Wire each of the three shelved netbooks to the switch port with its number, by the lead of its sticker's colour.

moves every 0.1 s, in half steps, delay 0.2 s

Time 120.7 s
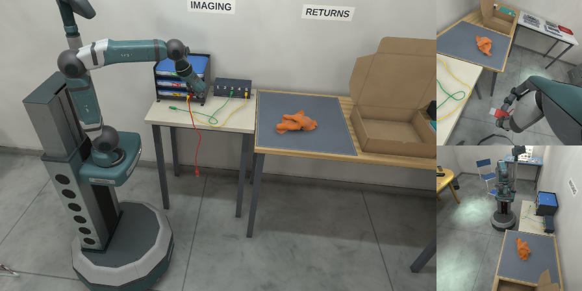C539 R477663535481590540585536461006t515521625i521544618m505540564e375614502

R500454500e500456500
R500456500e500456500
R500456500e500456500
R501456499e500456500
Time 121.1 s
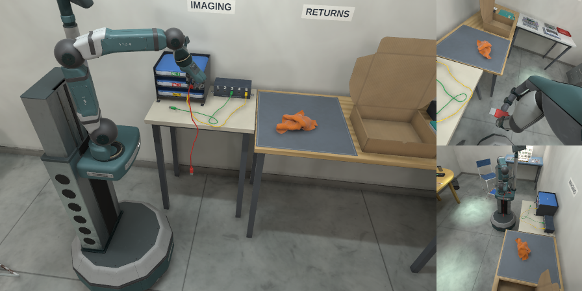C539 R477654535480590540585536461006t515521625i521544618m505540564e375604502

R500454500e500456500
R500456500e500456500
R500456500e500456500
R501456499e500456500
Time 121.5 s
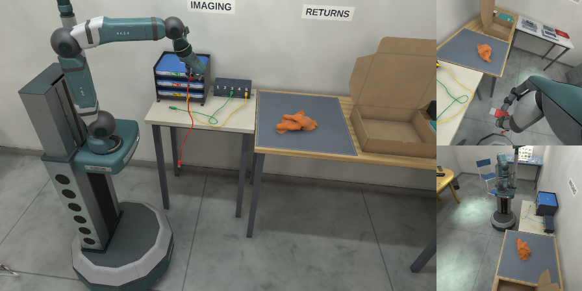C539 R477644535480590540585536461006t515521625i521544618m505540564e375595502

R499456499e500456500
R499456499e500456500
R500458500e500456500
R500456500e500456500
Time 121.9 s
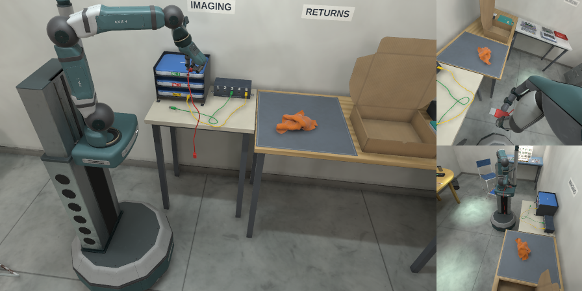C539 R477635534480590540585536461006t515521625i521544618m505540564e375586502

R500456500e500456500
R500456500e500456500
R501458499e500456500
R501460499e500456500
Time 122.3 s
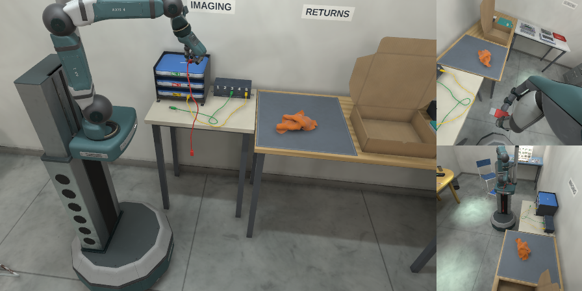C539 R477626535480590540585536461006t515521625i521544618m505540564e375577502

R500464500e500456500
R500474500e499464499
R499484499e500478500
hold
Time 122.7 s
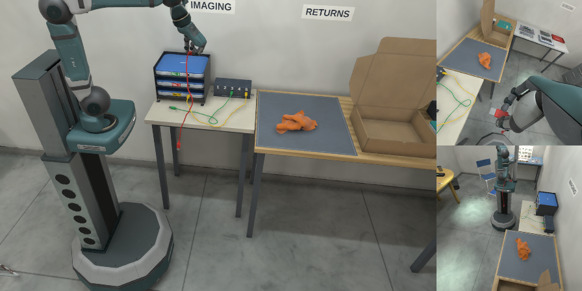C539 R478618535481590540585536461006t515521625i521544618m505540564e375568502

hold
hold
hold
hold
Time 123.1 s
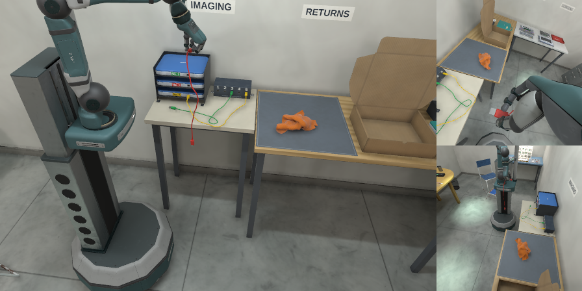C539 R477617534480590540585536461006t515521625i521544618m505540564e375567502

hold
R500500500
hold
hold
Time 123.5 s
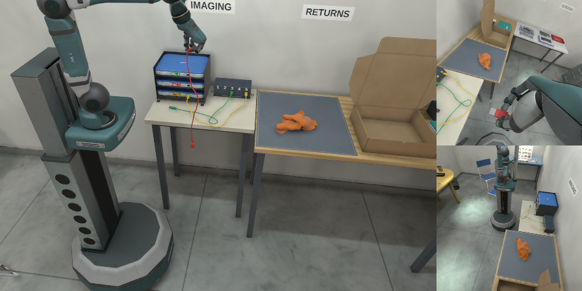C539 R477617534480590540585536461006t515521625i521544618m505540564e375567502

hold
hold
hold
hold
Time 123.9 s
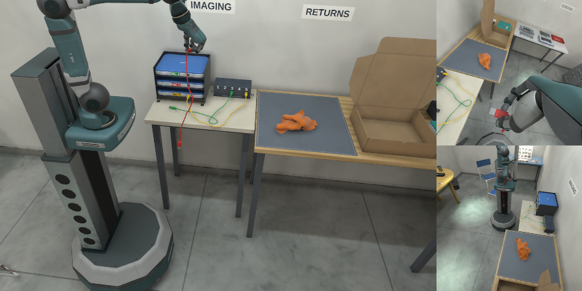C539 R477617535480590540585536461006t515521625i521544618m505540564e375567502

hold
hold
hold
hold
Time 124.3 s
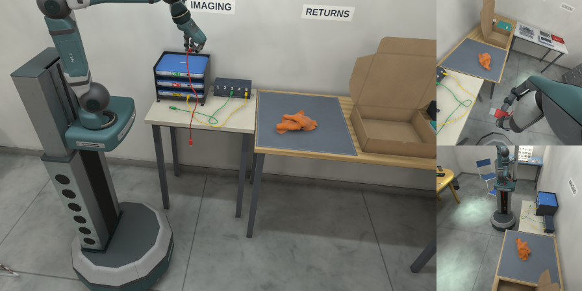C539 R477617535480590540585536461006t515521625i521544618m505540564e375567502

hold
hold
hold
hold
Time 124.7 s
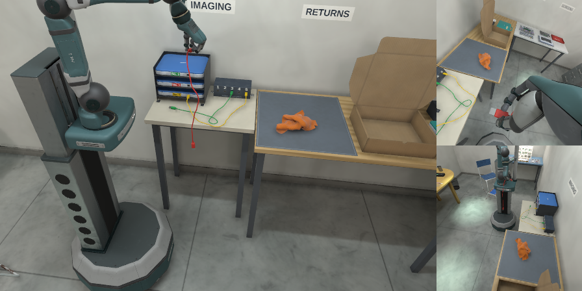C539 R477617535480590540585536461006t515521625i521544618m505540564e375567502

hold
hold
hold
hold
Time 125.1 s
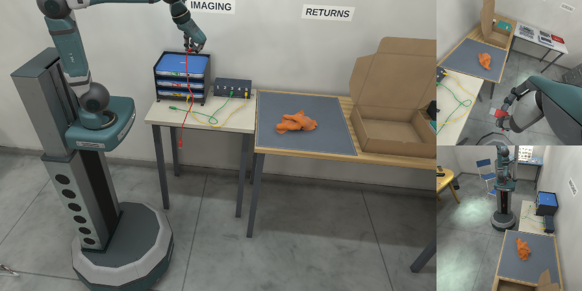C539 R477617535480590540585536461006t515521625i521544618m505540564e375567502

hold
hold
hold
hold
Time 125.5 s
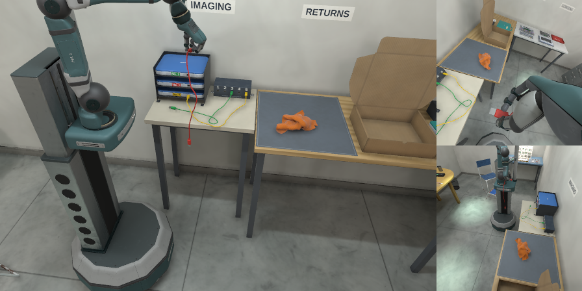C539 R477617535480590540585536461006t515521625i521544618m505540564e375567502

hold
hold
hold
hold
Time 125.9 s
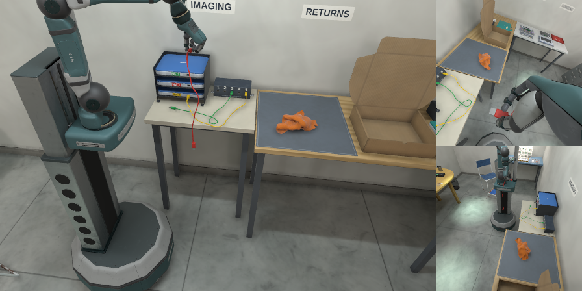C539 R477617535480590540585536461006t515521625i521544618m505540564e375567502

hold
hold
hold
hold
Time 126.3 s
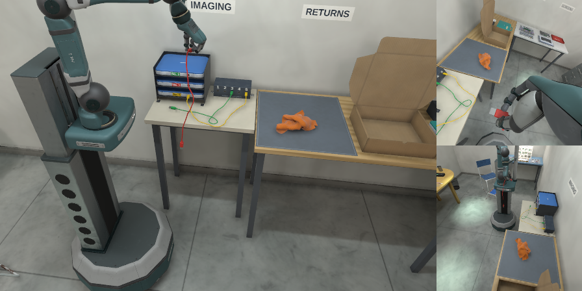C539 R477617535480590540585536461006t515521625i521544618m505540564e375567502

hold
hold
hold
hold
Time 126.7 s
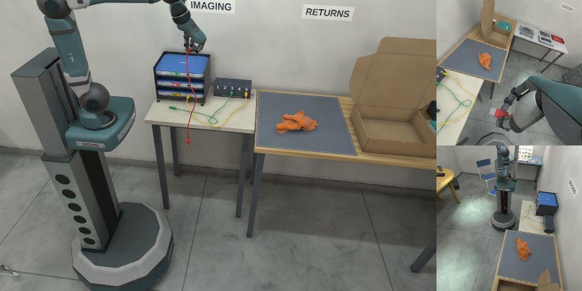C539 R477617535480590540585536461006t515521625i521544618m505540564e375567502

hold
hold
hold
hold
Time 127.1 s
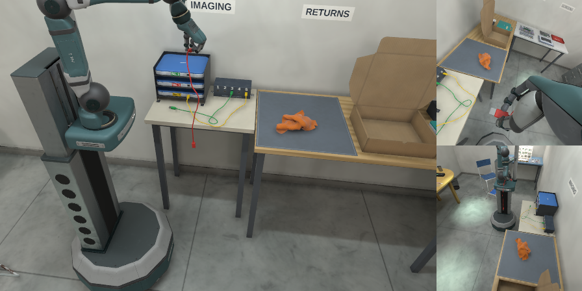C539 R477617535480590540585536461006t515521625i521544618m505540564e375567502

hold
hold
hold
hold
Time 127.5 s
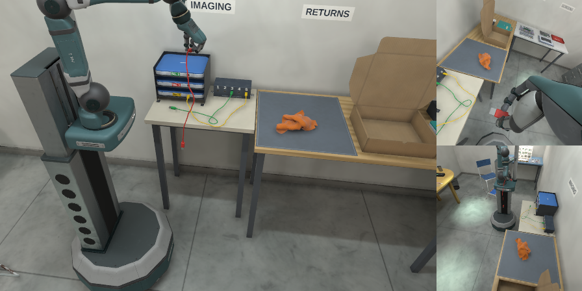C539 R477617535480590540585536461006t515521625i521544618m505540564e375567502

hold
hold
hold
hold
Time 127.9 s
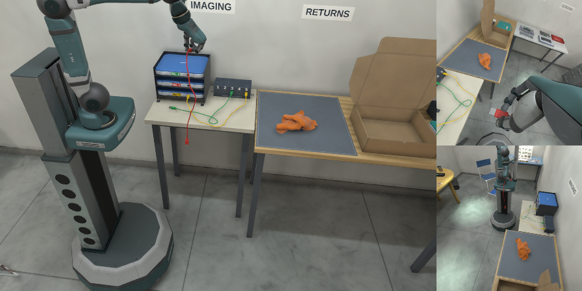C539 R477617535480590540585536461006t515521625i521544618m505540564e375567502

hold
hold
hold
hold
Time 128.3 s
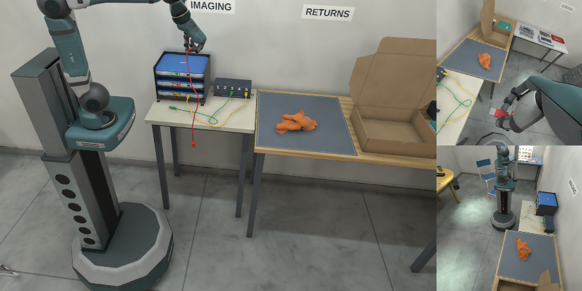C539 R477617535480590540585536461006t515521625i521544618m505540564e375567502

hold
hold
hold
hold
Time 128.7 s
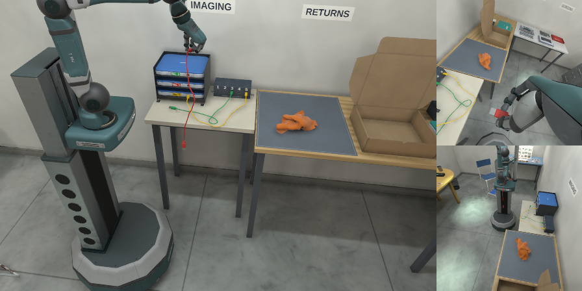C539 R477617535480590540585536461006t515521625i521544618m505540564e375567502

hold
hold
hold
hold
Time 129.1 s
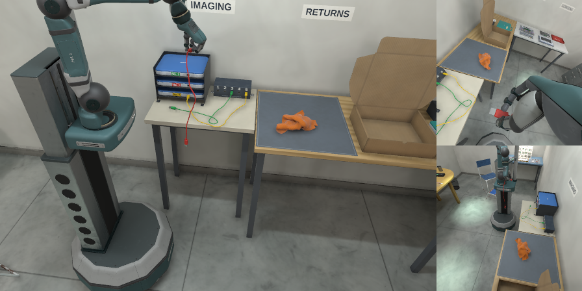C539 R477617535480590540585536461006t515521625i521544618m505540564e375567502

hold
hold
hold
hold
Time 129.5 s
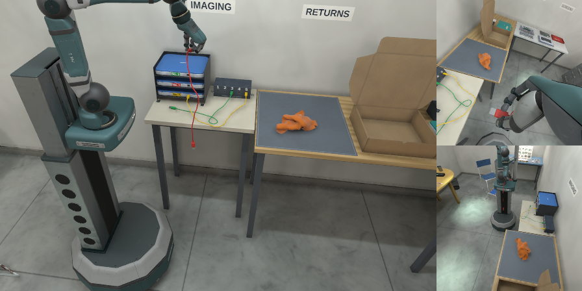C539 R477617535480590540585536461006t515521625i521544618m505540564e375567502

hold
hold
hold
hold
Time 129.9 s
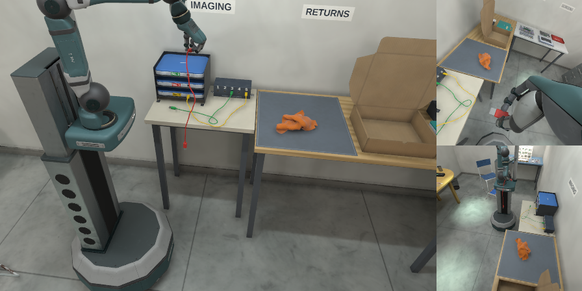C539 R477617535480590540585536461006t515521625i521544618m505540564e375567502

hold
hold
hold
hold
